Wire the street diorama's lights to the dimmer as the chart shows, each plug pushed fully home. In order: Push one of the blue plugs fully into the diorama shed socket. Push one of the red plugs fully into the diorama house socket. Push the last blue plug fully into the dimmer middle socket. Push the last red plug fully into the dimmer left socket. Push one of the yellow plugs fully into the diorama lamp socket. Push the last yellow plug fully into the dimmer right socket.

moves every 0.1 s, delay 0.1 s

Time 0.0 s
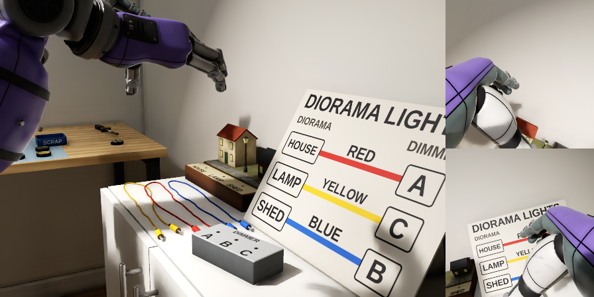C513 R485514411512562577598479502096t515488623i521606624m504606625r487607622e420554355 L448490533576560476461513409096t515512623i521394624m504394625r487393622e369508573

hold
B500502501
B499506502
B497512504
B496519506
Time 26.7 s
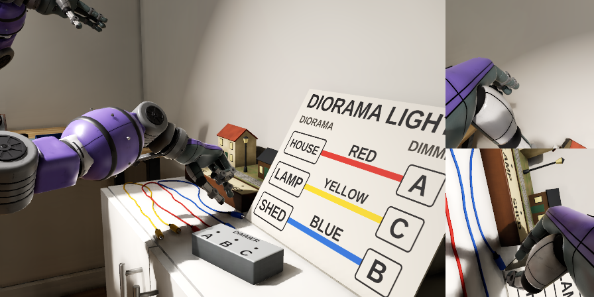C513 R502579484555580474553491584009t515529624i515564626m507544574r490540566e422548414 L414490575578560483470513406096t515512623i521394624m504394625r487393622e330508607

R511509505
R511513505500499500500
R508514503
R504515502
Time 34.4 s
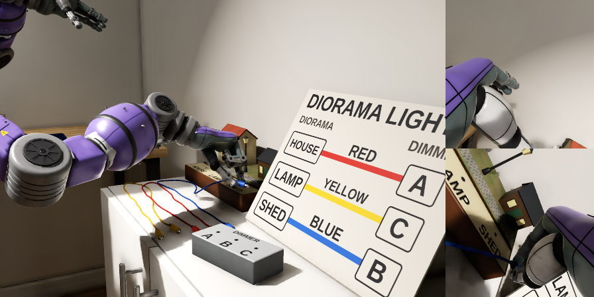C513 R509574496547583471579476556000t513535625i516556626m507543566r490541558e427553434 L413490575578560483470513406096t515512623i521394624m504394625r487393622e330508607

R499488499516511501500i501487495m500501498r500501499
R499489499516511501500
R499490500517511500500
R499492500516511500500
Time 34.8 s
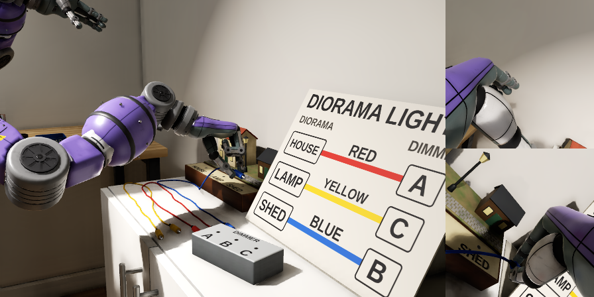C513 R508568496541590484587466536001t513534625i516556626m507544564r490543556e426555435 L414490575578560483470513406096t515512623i521394624m504394625r487393622e330508607

R499493500516511501500
R499493501516511501500
R499495501515511501500
R500495500516511500500
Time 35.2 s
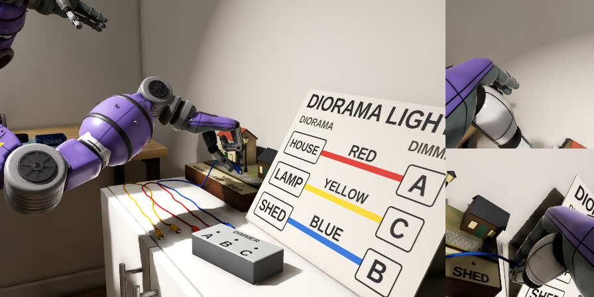C513 R508565497539592500592462512001t514534625i516556626m507544563r490543556e424558437 L414490575578560483470513406096t515512623i521394624m504394625r487393622e330508607

R500496501516511500500
R499497501516511501500e496507505
R499498501516511501500
R500499500516511500500
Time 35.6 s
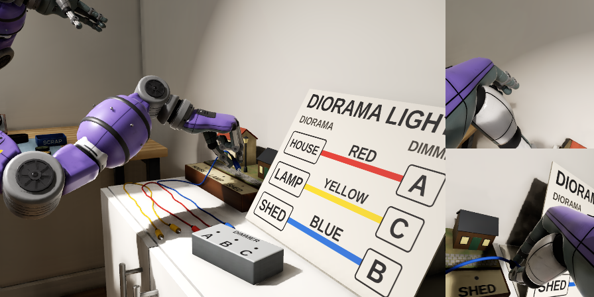C513 R507563498539591516592463488001t514534625i516556626m507544563r490543556e422561440 L414490575578560483470513406096t515512623i521394624m504394625r487393622e330508607

R500500502516511500500
R500500502516511501500
R500500502515510501500
R501501502516511501500
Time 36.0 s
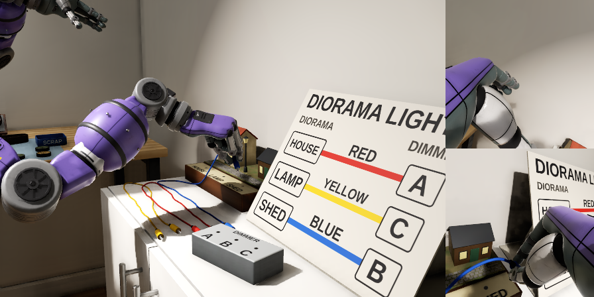C513 R508563499541586531589470465001t514534625i516556626m507544563r490543556e420565443 L414490575578560483470513406096t515512623i521394624m504394625r487393622e330508607

R501502502516511500500
R501503502516511500500
R501504503516511501500
R502504503516511501500e494506511
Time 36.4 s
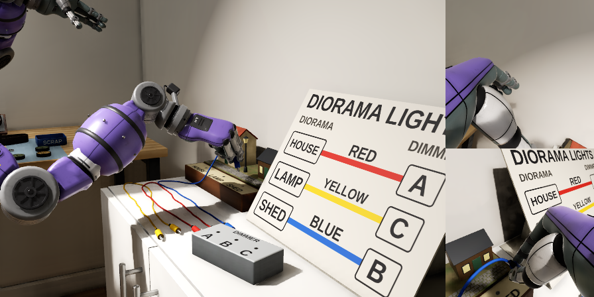C513 R508563500546577544582482446001t514534625i516556626m507544563r490543556e416569448 L414490575578560483470513406096t515512623i521394624m504394625r487393622e330508607

R502505503516511500500
R502506504516511500500
R503507505515511501500
R504508505514510501500
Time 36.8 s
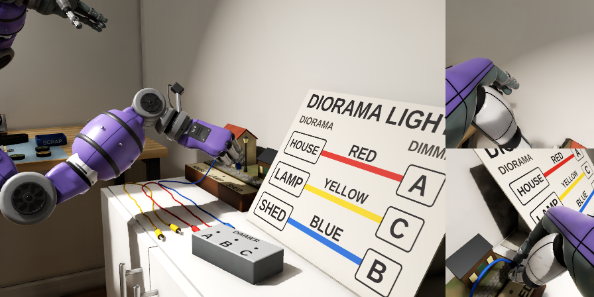C513 R509565502553566553572498431001t514534625i516556626m507544563r490543556e413571453 L414490575578560483470513406096t515512623i521394624m504394625r487393622e330508607

R503505503509506500500
R501502501
hold
hold
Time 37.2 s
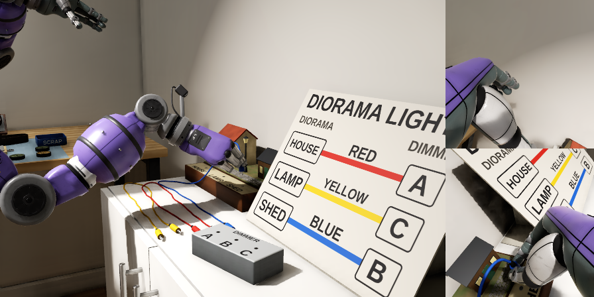C513 R511567503558559557565508425001t514534625i516556626m507544563r490543556e411573458 L414490575578560483470513406096t515512623i521394624m504394625r487393622e330508607

R501506506501500502500
R502511511502500503500
R502514510502500502500
R502513505
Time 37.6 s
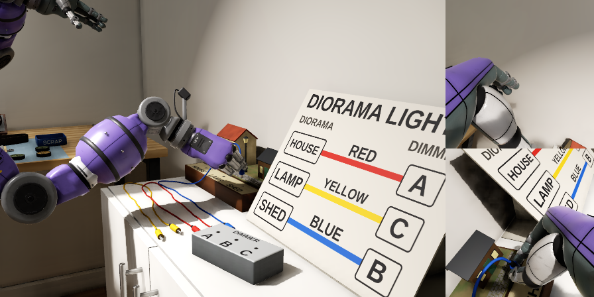C513 R511570506556560557565511425001t514534625i516556626m507544563r490543556e411572459 L414490575578560483470513406096t515512623i521394624m504394625r487393622e330508607

R502510502
R501508501
R500506500
R499506500
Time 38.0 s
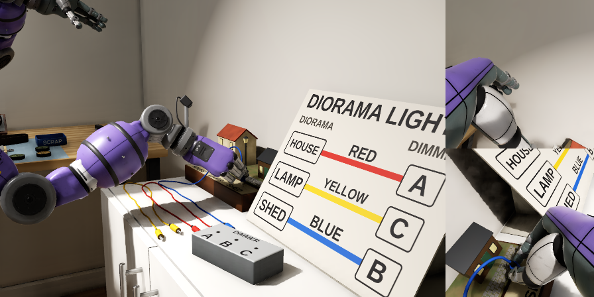C513 R512574507556559558565512425001t514534625i516556626m507544563r490543556e410573460 L414490575578560483470513406096t515512623i521394624m504394625r487393622e330508607

R499506499
R500506500
Rt501515495i502487495m500501499r500501500
Rt501517494i503485494
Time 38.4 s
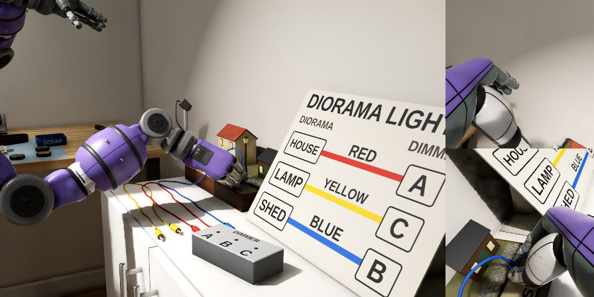C513 R511575507556559558565512425001t515534625i516556626m507544563r490543556e409574460 L413490575578560483470513406096t515512623i521394624m504394625r487393622e330508607

R500503500t501519493i503482493
Rt501521492i504480492
Rt502526490i505475489
R501504500t502528488i505472487
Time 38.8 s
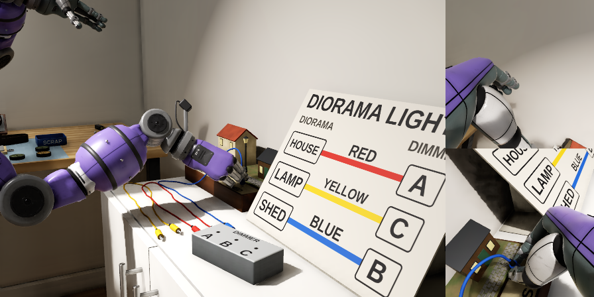C513 R511575507556559558565512425000t514535625i516556626m507545562r490544556e409574460 L413490575578560483470513406096t515512623i521394624m504394625r487393622e330508607

R501505500i506472486
R501506500
R501507500
R500509500
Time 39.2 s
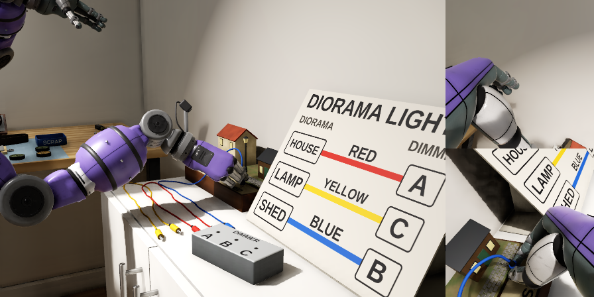C513 R512576507556559558565512425000t514535625i516555626m507545562r490544556e409574460 L413490575578560483470513406096t515512623i521394624m504394625r487393622e330508607

R500510500
R500510500
R500509500
hold
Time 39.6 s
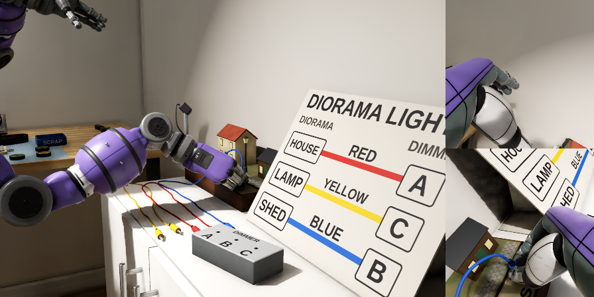C513 R512577507557558558565511425000t514535625i516555626m507545562r490544556e409574459 L413490575578560483470513406096t515512623i521394624m504394625r487393622e330508607

hold
R500504501
R500501501t501522492i504479491e503498498
R500500501t500508498i501493498
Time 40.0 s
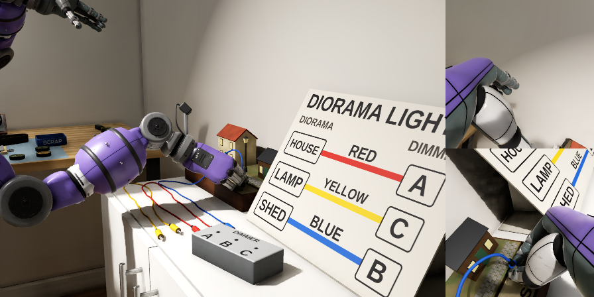C513 R512577507556559558565512425000t514535625i516555626m507545562r490544556e409574460 L413490575578560483470513406096t515512623i521394624m504394625r487393622e330508607

Rt500499500i500500499
Rt501498500i500501500
Rt501498500i500501500
Rt500498500i500501500
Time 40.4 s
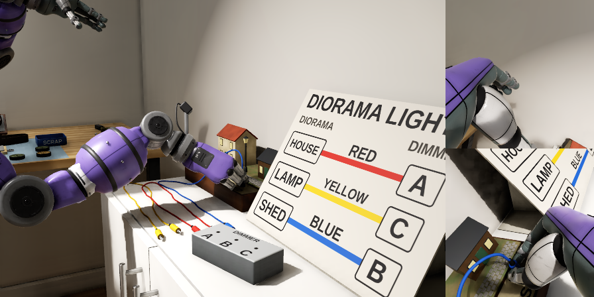C513 R512577507556559558565512425004t515533625i516558626m507545562r490544556e409574459 L414490575578560483470513406096t515512623i521394624m504394625r487393622e330508607

Rt500495500i499506499m500500502r500499501
Ri499508499r500498505
Rt500498500m500499505r500499505
Ri500502500m500498508r500499505
R500499499m500499505r500499505
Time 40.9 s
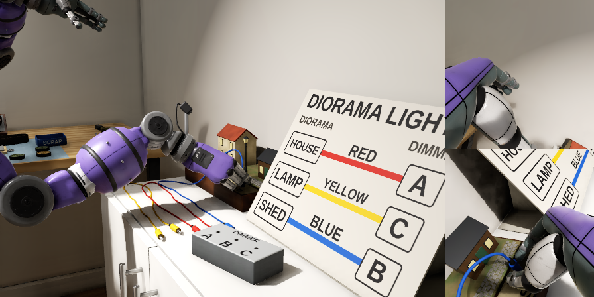C513 R512577507556559558565512425011t515528625i515565625m507545565r490542560e409574459 L414490575578560483470513406096t515512623i521394624m504394625r487393622e330508607

R496495494r500499504
R491491488499500500500m500500502r500499503
R488488484494496501500
R487487482488492501500
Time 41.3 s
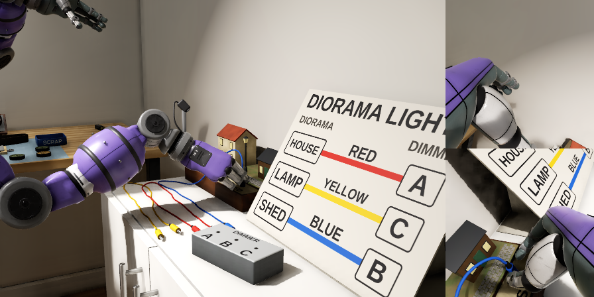C513 R510575504556560557565511425010t515529625i515565625m507544570r490541565e409575457 L414490575578560483470513406096t515512623i521394624m504394625r487393622e330508607

R489488482485490501500m499500502r500500501
R490491483484490502500m499500502
R491491483483490502500
R491492483483489502500
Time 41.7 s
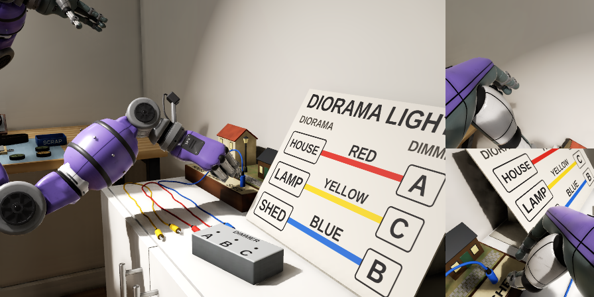C513 R505571496548571551574498433010t515529625i515565625m506543573r490540566e410574448 L414490575578560483470513406096t515512623i521394624m504394625r487393622e330508607

R492493483484489502500
R493494484484490502500
R493495484483490502500e507489477
R494496485484490502500
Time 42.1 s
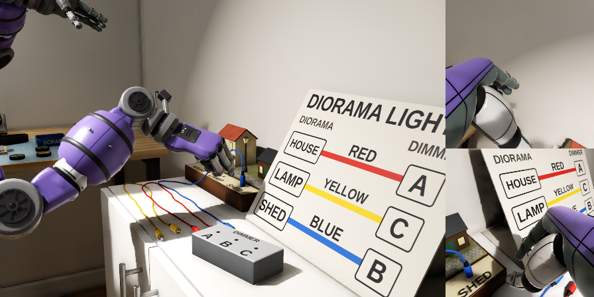C513 R501568489540583538583485447010t515529625i515565625m506543574r490540566e413571439 L414490575578560483470513406096t515512623i521394624m504394625r487393622e330508607

R495497485484489502500
R495498486484489502500
R495498485484490502500
R495499486484490502500
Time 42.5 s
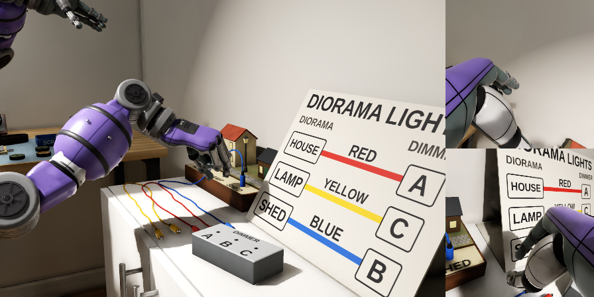C513 R498567482533592522591476466010t515529625i515565625m506543574r490540566e415567430 L414490575578560483470513406096t515512623i521394624m504394625r487393622e330508607

R496500487484490502500
R497501487484490502500
R497502488484490502500
R497503489484489502500
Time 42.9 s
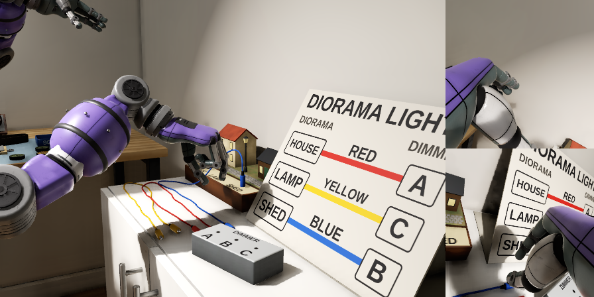C513 R496567475529596504595472486010t515529625i515565625m506543574r490540566e417562423 L414490575578560483470513406096t515512623i521394624m504394625r487393622e330508607

R497503489483489502500
R497504490484490501500
R498506490484490501500
R499508491484490502500
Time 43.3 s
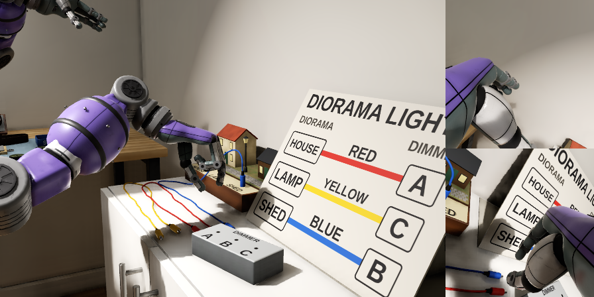C513 R495569470528595485596473508010t515529625i515565625m506543574r490540566e417558418 L414490575578560483470513406096t515512623i521394624m504394625r487393622e330508607

R500509492484490502500
R501509494484489502500
R501511495483489502500
R502513496483490502500
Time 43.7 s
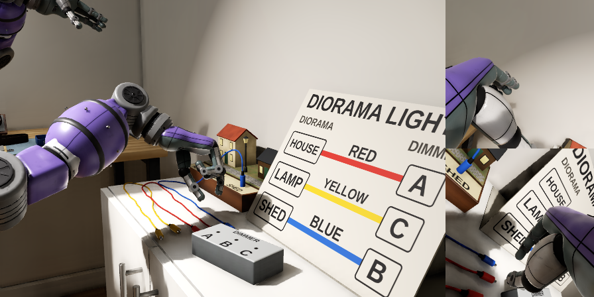C513 R495572466530590467594479528010t515529625i515565625m506543574r490540566e418555414 L414490575578560483470513406096t515512623i521394624m504394625r487393622e330508607

R504517499484490502500
R505518501486491501500
R503513501492495501500
R501505500497498500500
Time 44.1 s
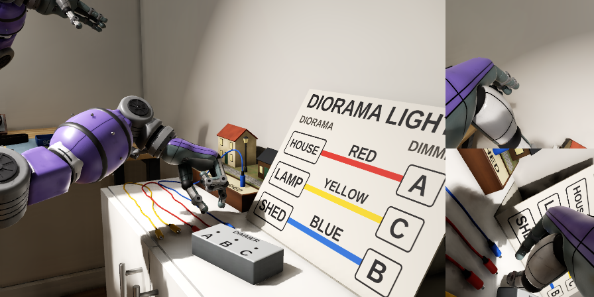C513 R497578464534581451589490545010t515529625i515565625m506543574r490540566e419554415 L414490575578560483470513406096t515512623i521394624m504394625r487393622e330508607

hold
hold
R500511500e499500498
R501521500500499500500
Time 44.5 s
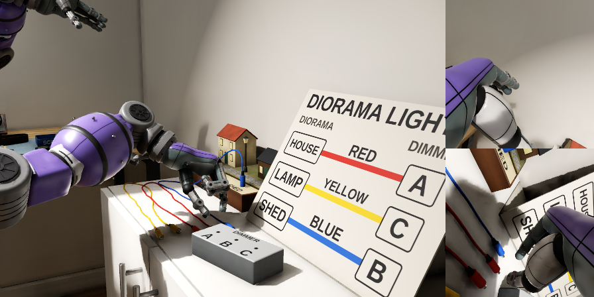C513 R497579464535579450588491547010t515529625i515565625m506543574r490540566e419554415 L414490575578560483470513406096t515512623i521394624m504394625r487393622e330508607

R501522499
R500516500
R499511500
R500508501
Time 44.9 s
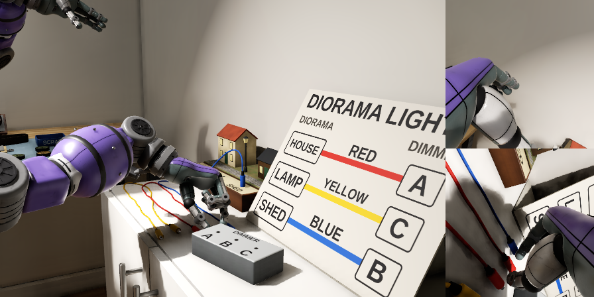C513 R497587464535579450588491547010t515529625i515565625m506543574r490540566e417556414 L414490575578560483470513406096t515512623i521394624m504394625r487393622e330508607

R501505500
R501504500t502501500
hold
Rt504501500
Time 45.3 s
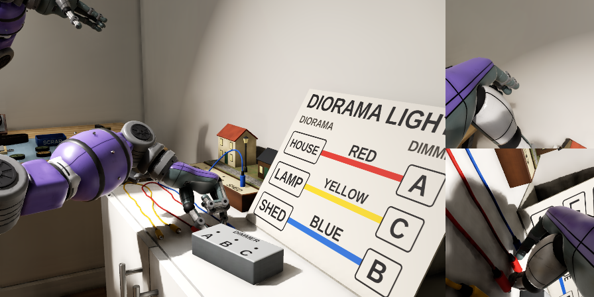C513 R497589464535579450588491548010t512529625i515565625m506543574r490540566e417557415 L413490575578560483470513406096t515512623i521394624m504394625r487393622e330508607

Rt504505500i500497500
Rt503507500i500495500
Ri500495500
Rt503507500i500495500
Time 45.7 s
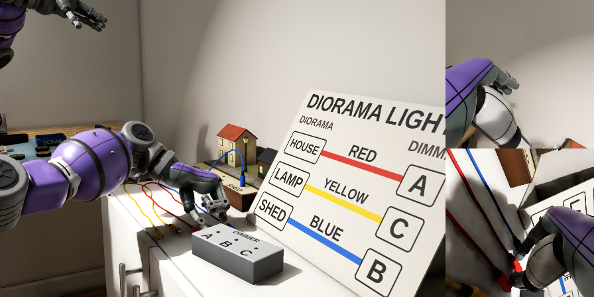C513 R497589464535579450588491547007t512530625i516562626m506543574r490540566e417557415 L413490575578560483470513406096t515512623i521394624m504394625r487393622e330508607

R501503500t503507500i500495500
Rt504507500i501494500
Rt504505499i500497499
Rt504509497i501494497m500500498r500500498
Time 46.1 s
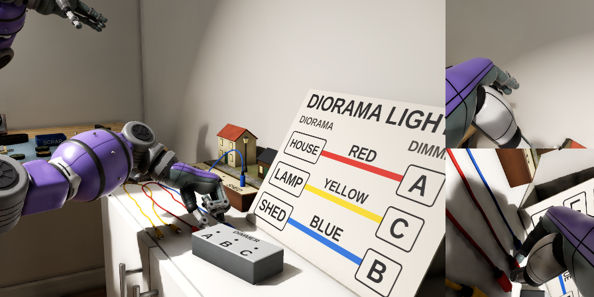C513 R497589464535579450588491547001t511535626i516558626m506543574r490540566e417557415 L413490575578560483470513406096t515512623i521394624m504394625r487393622e330508607

Rm501500497r500500497
Rt504510498i501492498
Rt504509498m500500497r500500497
hold
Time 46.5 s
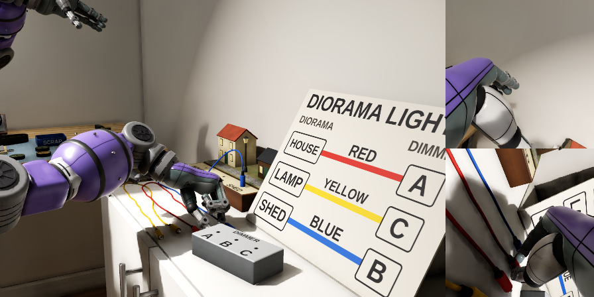C513 R497589464535579450588491548000t511536625i516558625m507544571r490540564e417557415 L413490575578560483470513406096t515512623i521394624m504394625r487393622e330508607

Rm500500497r500500497
R500502499t504511497i502490497m500500497
R500496498t504513496i502488496m500500497r500500497
R500488495m500500497
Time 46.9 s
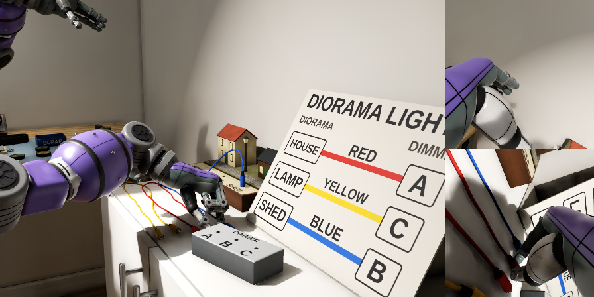C513 R497589464535579450587491548000t512536625i516557626m506544568r490540560e417557415 L413490575578560483470513406096t515512623i521394624m504394625r487393622e330508607

R499478488501499499500t503512496i501489496m500500497r500501498
R498472478502498498500t503509498i501492498m500501498
R497471464502498498500t503508498i501493498m500501500r500501500
R496475454501497498500m500500502
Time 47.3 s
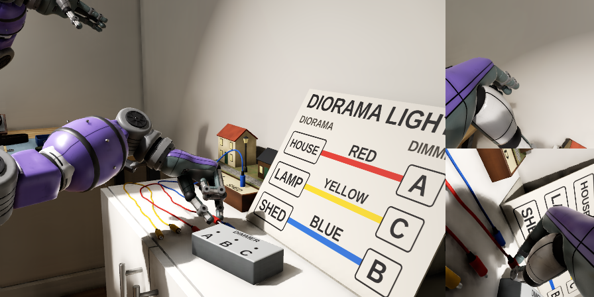C513 R497580458538579452586489549000t513537625i516556626m506544564r490541558e416552409 L414490575578560483470513406096t515512623i521394624m504394625r487393622e330508607

R496484450501497497500t502506498i501496498
R496492450502497497500t501506498i501495498m500500501e479441455
R497503464t501507498i501494498m500500499r500501499
R498511477501498499500t501508498i501493498m500500497
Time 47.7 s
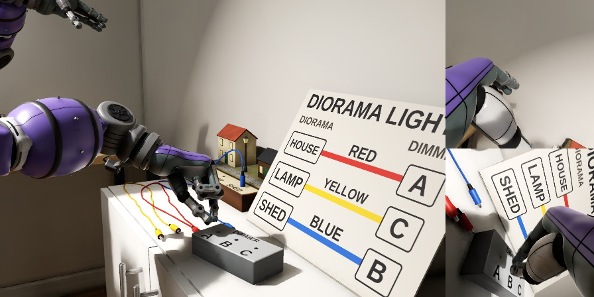C513 R496574437543579455584484552000t515542624i517553625m506544566r490542558e409533389 L413490575578560483470513406096t515512623i521394624m504394625r487393622e330508607

R499515489t501508497i501492497m500500497r500501498
R500511496
R500506499t501504498i501496498m500500502r500499501
Rt501496500i500504500m500497504r500498506
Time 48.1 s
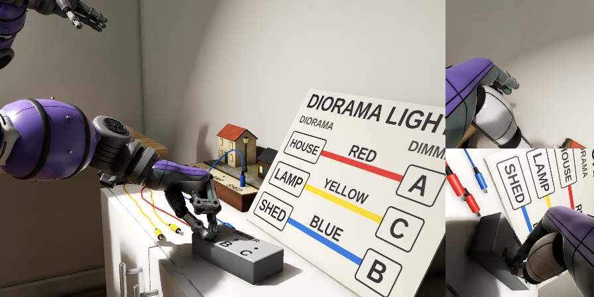C513 R496579433544579457583483553000t514542624i517552625m506544564r490543556e406526385 L414490575578560483470513406096t515512623i521394624m504394625r487393622e330508607

Rt501491501i499508501m500499506r500498507
Ri499508501r500498507
Rm500500503r500499505
Rm500500502
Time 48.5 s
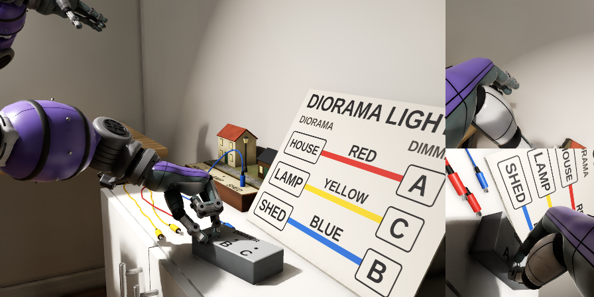C513 R495579433544579457583483553002t515534624i516560625m506543570r490540564e406526386 L414490575578560483470513406096t515512623i521394624m504394625r487393622e330508607

Rt500499500m500500502
Rm500500502
Rm500500502
Rm500500502
Rm500501502
hold
R500500501t499497500i499502500
R500494504500500501500t500497500i499503500
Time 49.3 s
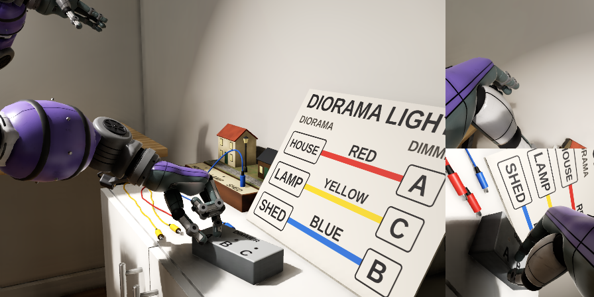C513 R495579433544579457583483553004t515533624i516561626m507544574r490540566e406526386 L414490575578560483470513406096t515512623i521394624m504394625r487393622e330508607

R500489510499500501500
R500488520499501502500
R499491530499501502500
R499496537498500502500
